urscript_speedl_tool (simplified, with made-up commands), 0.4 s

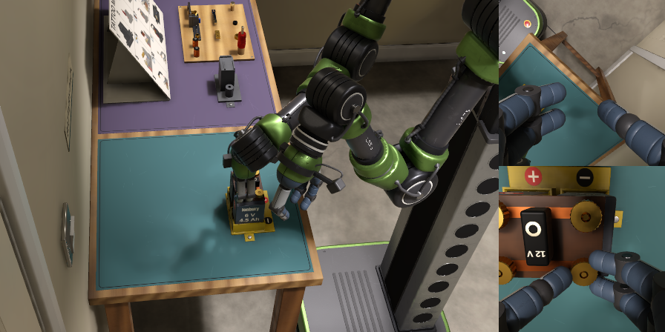R 55 1237 1019, 0 100 0, 25 0 -97, 12, tips 0 -16 144, 12 14 146, -12 13 146. L 136 952 755, 0 100 0, -68 0 -74, 25, tips 0 21 145, 12 -21 147, -12 -20 147. Base. Camera 1365, 5 75 66, 100 -6 0

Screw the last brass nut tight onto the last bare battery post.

right: speedl(in_tool([-0.004, 0.004, 0.004, -0.01, -0.01, -1.83]), a=5)
right: rq_move(219)
right: set_thumb([0.000, -0.019, 0.005])
right: set_index([0.000, 0.019, 0.006])
right: set_middle([0.000, 0.021, 0.004])
left: speedl(in_tool([0.000, 0.000, 0.000, 0.00, 0.00, 0.00]), a=5)
left: rq_move(205)
left: set_thumb([0.000, 0.000, 0.000])
left: set_index([0.000, 0.000, 0.000])
left: set_middle([0.000, 0.000, 0.000])
set_base([0.000, 0.000, 0.000])
